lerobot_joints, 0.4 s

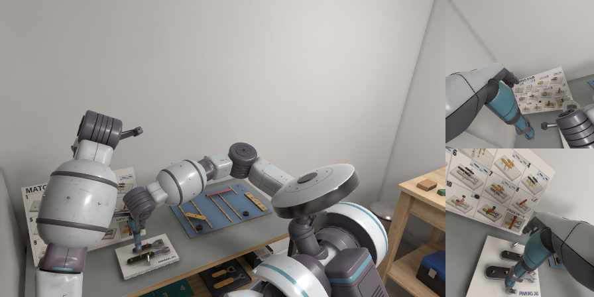R joints 144 -4 -96 87 75 -103 117, 710 253 101, 0 -1 -100, 86 -52 0, 85, tips 22 -14 152, 22 129 153, 9 54 94. L joints 145 68 -54 106 82 -96 38, 659 397 449, 24 -8 -97, -97 -4 -24, 119, tips 22 14 152, 30 -130 154, 6 -130 154. Torso joints 271. Base. Camera -164 690 884, 64 -65 -40, -70 -71 3
{"right_j1.pos": 143.7, "right_j2.pos": -3.9, "right_j3.pos": -95.6, "right_j4.pos": 86.5, "right_j5.pos": 75.1, "right_j6.pos": -103.2, "right_j7.pos": 117.3, "right_grip.pos": 72, "right_thumb_x.pos": 21.9, "right_thumb_y.pos": -13.9, "right_thumb_z.pos": 151.6, "right_index_x.pos": 21.7, "right_index_y.pos": 129.4, "right_index_z.pos": 152.8, "right_middle_x.pos": 8.5, "right_middle_y.pos": 54.2, "right_middle_z.pos": 94.0, "left_j1.pos": 144.5, "left_j2.pos": 67.9, "left_j3.pos": -54.2, "left_j4.pos": 105.8, "left_j5.pos": 81.9, "left_j6.pos": -96.2, "left_j7.pos": 38.2, "left_grip.pos": 100, "left_thumb_x.pos": 21.5, "left_thumb_y.pos": 13.7, "left_thumb_z.pos": 151.9, "left_index_x.pos": 29.9, "left_index_y.pos": -129.6, "left_index_z.pos": 153.6, "left_middle_x.pos": 5.8, "left_middle_y.pos": -130.1, "left_middle_z.pos": 154.5, "t1.pos": 271.1, "forward.pos": 0.0, "left.pos": 0.0, "turn_left.pos": 0.0}

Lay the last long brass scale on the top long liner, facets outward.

{"right_j1.pos": 144.2, "right_j2.pos": -3.5, "right_j3.pos": -95.0, "right_j4.pos": 86.6, "right_j5.pos": 75.4, "right_j6.pos": -103.7, "right_j7.pos": 116.8, "right_grip.pos": 66, "right_thumb_x.pos": 21.7, "right_thumb_y.pos": -7.9, "right_thumb_z.pos": 153.5, "right_index_x.pos": 21.7, "right_index_y.pos": 120.4, "right_index_z.pos": 154.7, "right_middle_x.pos": 8.7, "right_middle_y.pos": 54.8, "right_middle_z.pos": 93.1, "left_j1.pos": 144.6, "left_j2.pos": 67.9, "left_j3.pos": -54.2, "left_j4.pos": 105.9, "left_j5.pos": 81.9, "left_j6.pos": -96.3, "left_j7.pos": 38.2, "left_grip.pos": 100, "left_thumb_x.pos": 21.5, "left_thumb_y.pos": 13.7, "left_thumb_z.pos": 151.9, "left_index_x.pos": 29.9, "left_index_y.pos": -129.6, "left_index_z.pos": 153.6, "left_middle_x.pos": 5.8, "left_middle_y.pos": -130.1, "left_middle_z.pos": 154.5, "t1.pos": 271.1, "forward.pos": -0.1, "left.pos": -0.1, "turn_left.pos": 0.0}
